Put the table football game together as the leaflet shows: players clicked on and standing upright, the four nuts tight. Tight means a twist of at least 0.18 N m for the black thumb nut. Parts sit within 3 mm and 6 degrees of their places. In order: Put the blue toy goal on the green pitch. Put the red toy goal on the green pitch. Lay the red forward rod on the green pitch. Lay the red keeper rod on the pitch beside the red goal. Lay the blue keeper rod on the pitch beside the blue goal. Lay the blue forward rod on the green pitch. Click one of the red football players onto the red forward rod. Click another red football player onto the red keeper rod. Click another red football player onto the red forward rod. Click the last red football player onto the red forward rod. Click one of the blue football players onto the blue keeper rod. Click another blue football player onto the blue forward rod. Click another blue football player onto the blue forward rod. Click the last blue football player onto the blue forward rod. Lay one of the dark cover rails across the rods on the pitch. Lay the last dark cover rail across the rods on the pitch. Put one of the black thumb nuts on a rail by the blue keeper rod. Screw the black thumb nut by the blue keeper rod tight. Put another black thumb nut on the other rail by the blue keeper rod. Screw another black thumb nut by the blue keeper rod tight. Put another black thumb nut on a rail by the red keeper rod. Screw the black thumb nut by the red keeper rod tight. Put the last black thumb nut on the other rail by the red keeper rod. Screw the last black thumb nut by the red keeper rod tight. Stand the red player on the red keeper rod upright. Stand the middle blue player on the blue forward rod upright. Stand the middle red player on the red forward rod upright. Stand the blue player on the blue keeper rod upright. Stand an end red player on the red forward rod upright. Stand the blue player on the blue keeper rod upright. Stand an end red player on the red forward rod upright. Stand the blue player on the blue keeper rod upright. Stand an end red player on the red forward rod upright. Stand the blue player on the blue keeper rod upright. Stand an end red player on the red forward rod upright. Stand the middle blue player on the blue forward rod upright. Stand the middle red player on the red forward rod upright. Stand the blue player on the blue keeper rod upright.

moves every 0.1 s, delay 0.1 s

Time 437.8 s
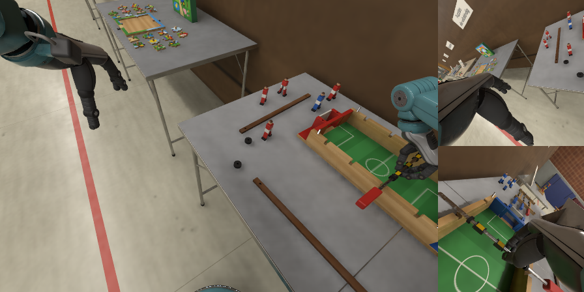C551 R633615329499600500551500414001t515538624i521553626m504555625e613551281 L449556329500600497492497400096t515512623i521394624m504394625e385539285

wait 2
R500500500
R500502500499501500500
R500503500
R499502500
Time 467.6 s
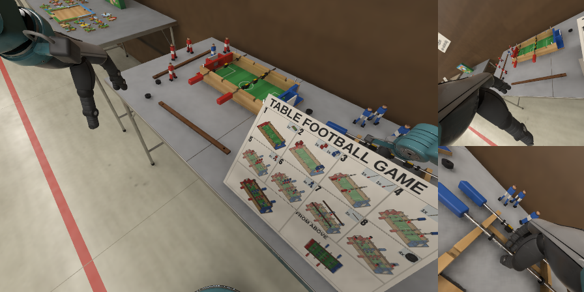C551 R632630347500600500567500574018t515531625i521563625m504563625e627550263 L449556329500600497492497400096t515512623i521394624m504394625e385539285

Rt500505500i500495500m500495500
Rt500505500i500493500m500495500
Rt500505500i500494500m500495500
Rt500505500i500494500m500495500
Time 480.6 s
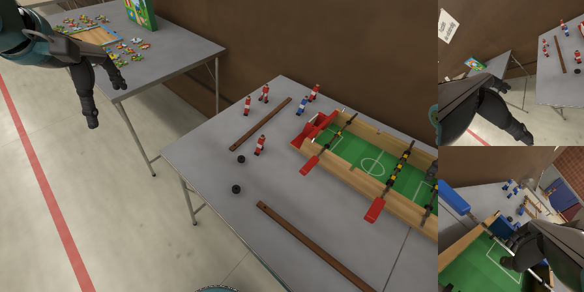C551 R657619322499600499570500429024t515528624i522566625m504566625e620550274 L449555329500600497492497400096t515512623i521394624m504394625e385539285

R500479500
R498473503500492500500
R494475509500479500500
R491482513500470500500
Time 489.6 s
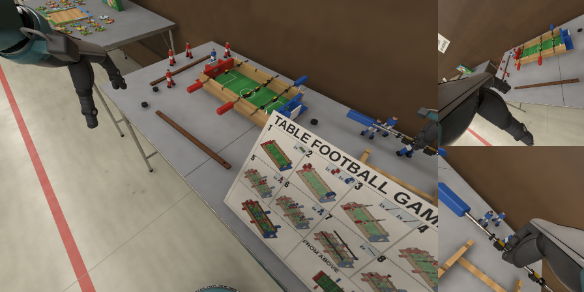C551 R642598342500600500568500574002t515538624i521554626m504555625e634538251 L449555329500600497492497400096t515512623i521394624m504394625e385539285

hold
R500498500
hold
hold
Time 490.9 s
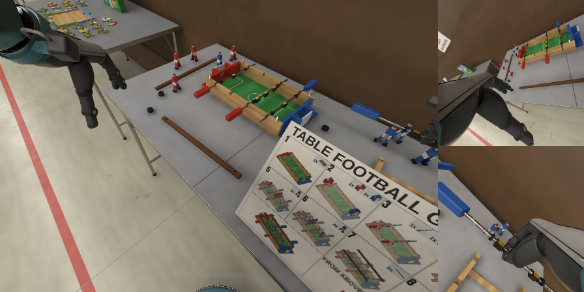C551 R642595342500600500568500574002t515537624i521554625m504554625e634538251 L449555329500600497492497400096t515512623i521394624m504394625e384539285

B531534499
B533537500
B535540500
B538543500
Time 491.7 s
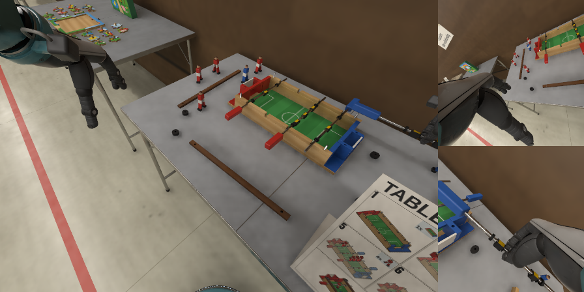C551 R642595342500600500568500574002t515537624i521554625m504554625e634538251 L449555329500600497492497400096t515512623i521394624m504394625e385539285

B546552500
B547553500
B548553500
B548554499
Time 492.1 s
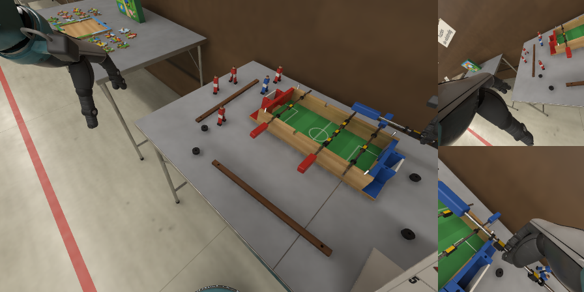C551 R643595342500600500568500574002t515537624i521554625m504554625e634538251 L449555329500600497492497400096t515512623i521394624m504394625e385539285

B548554499
B548554500
B547553500
B546552500
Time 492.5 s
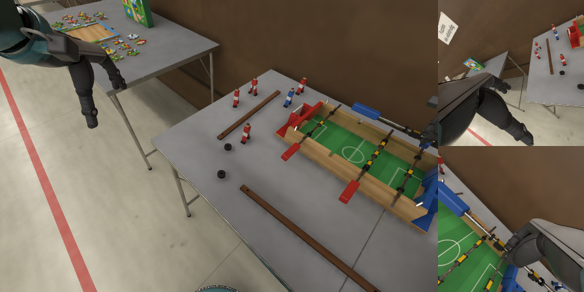C551 R643595342500600500568500574002t515537624i521554625m504554625e634538251 L449555329500600497492497400096t515512623i521394624m504394625e385539285

B545550500
B544549499
B542547499
B540545500
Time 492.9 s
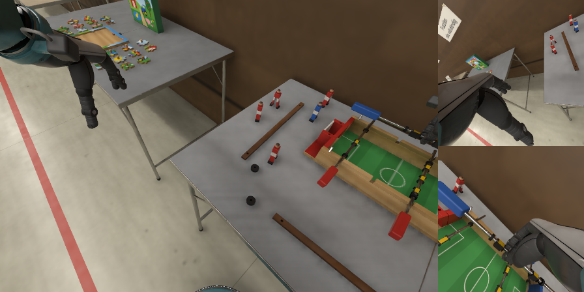C551 R643595342500600500568500574002t515537624i521554625m504554625e632538254 L449555329500600497492497400096t515512623i521394624m504394625e382539287

B538543500
B536541500
B533538500
B530534500
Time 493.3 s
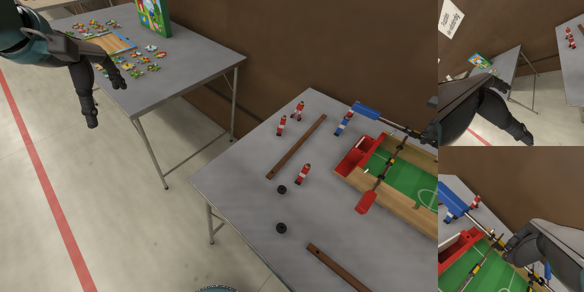C551 R643595342500600500568500574002t515537624i521554625m504554625e633538253 L449555329500600497492497400096t515512623i521394624m504394625e383539286

B528530499
B525527499
B521524500
B517520500
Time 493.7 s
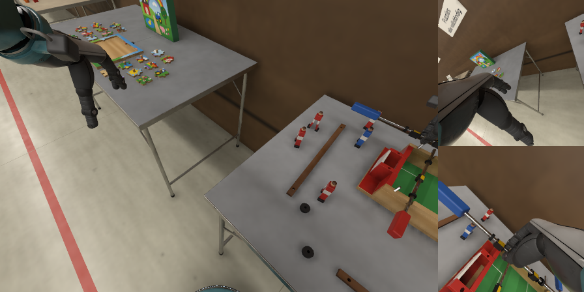C551 R643595342500600499568500574002t515537624i521554625m504554625e634538251 L449555329500600497492497400096t515512623i521394624m504394625e385539284

B514516500
B511512500
B508508500
B504504500
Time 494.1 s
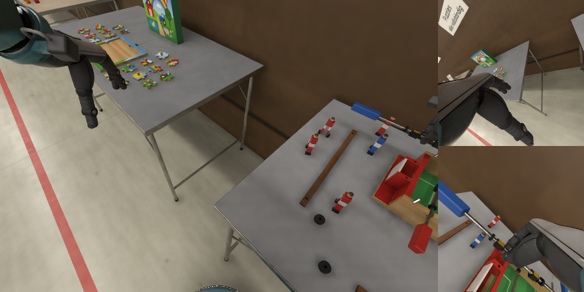C551 R643595342500600500568500574002t515537624i521554625m504554625e635538251 L449555329500600497492497400096t515512623i521394624m504394625e385539284

hold
hold
hold
hold
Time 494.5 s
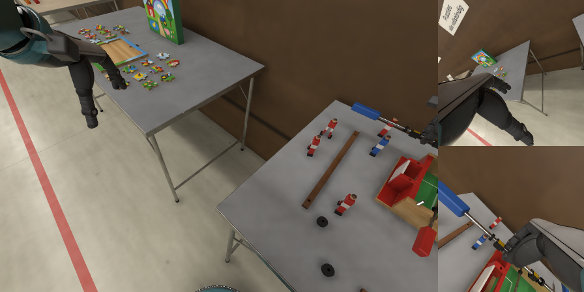C551 R642595342500600500568500574002t515537624i521554625m504554625e634538251 L449555329500600497492497400096t515512623i521394624m504394625e385539285

hold
hold
R505501494500507500500
R510502488500514500500
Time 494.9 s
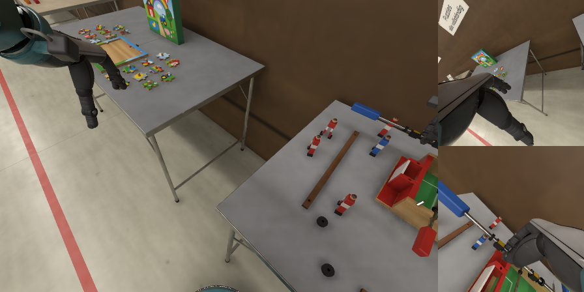C551 R643595341500600500570500571002t515537624i521553625m504554625e634538251 L449555329500600497492497400096t515512623i521394624m504394625e385539285

R515504482500521500500
R519505479500526500500
R520505477500528500500
R520505477500528500500
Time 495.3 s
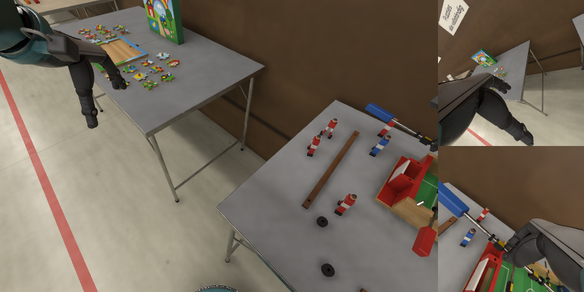C551 R651598333500600500590500543002t515537624i521553625m504554625e635538249 L449555329500600497492497400096t515512623i521394624m504394625e385539285

R520506476500528500500
R520506476499529500500
R520505476499529499500
R520505477499528499500
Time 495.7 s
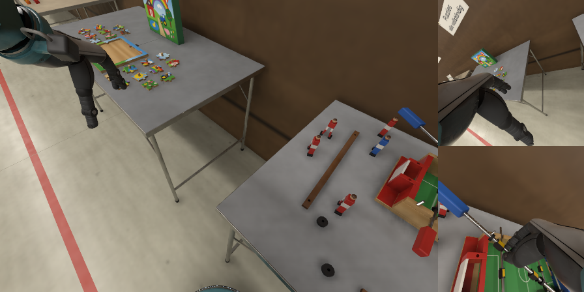C551 R658600324499600500600501507002t515537624i521553625m504554625e635539250 L449555329500600497492497400096t515512623i521394624m504394625e385539285

R520506477500528500500
R520506477500528500500e498500506
R520506476500529500500e498500507
R520505477500528500500
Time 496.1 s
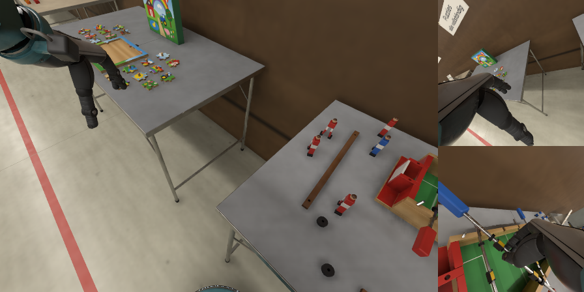C551 R667603314500600500594500466002t515537624i521553625m504554625e634540252 L449555329500600497492497400096t515512623i521394624m504394625e385539285

R519505478499526500500
R517504481499524500500
R513503485500519499500
R509502489500513499500
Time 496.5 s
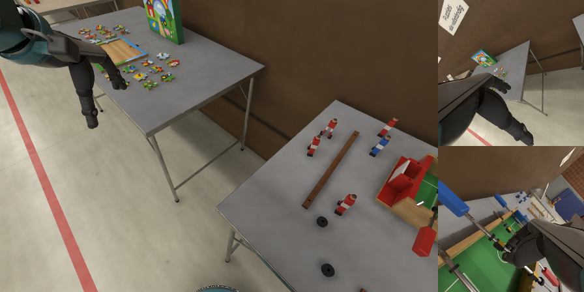C551 R675605305500600500573500432002t515537624i521554625m504554625e633542255 L449555329500600497492497400096t515512623i521394624m504394625e385539285

R505501494
R501500498500502500500
hold
R500499500
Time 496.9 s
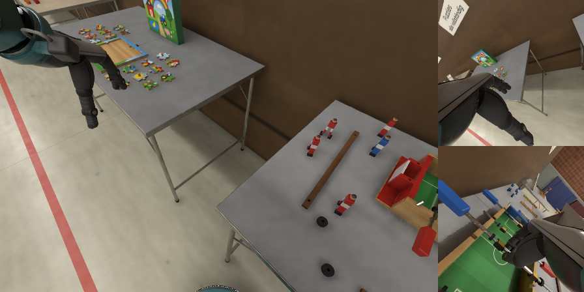C551 R676605303500600500569500427002t515537624i521553625m504554625e633542255 L449555329500600497492497400096t515512623i521394624m504394625e385539285

hold
hold
hold
R501508500499500501500
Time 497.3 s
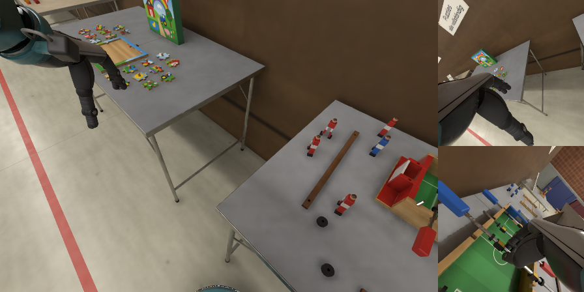C551 R677605303500600500569500427002t515537624i521553625m504554625e633542255 L449555329500600497492497400096t515512623i521394624m504394625e385539285

R502517500
R502520501499500501500
R502516500
R500509500
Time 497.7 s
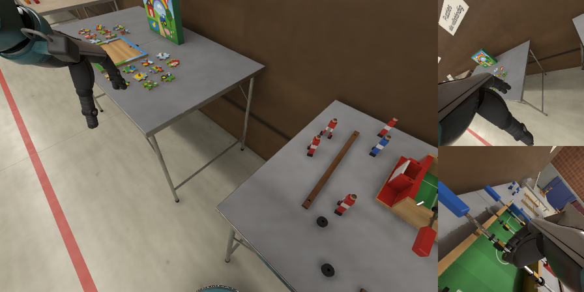C551 R677612303499600499569500427002t515537624i521554625m504554625e631545258 L449555329500600497492497400096t515512623i521394624m504394625e385539285

R500503500
R500500500
hold
hold
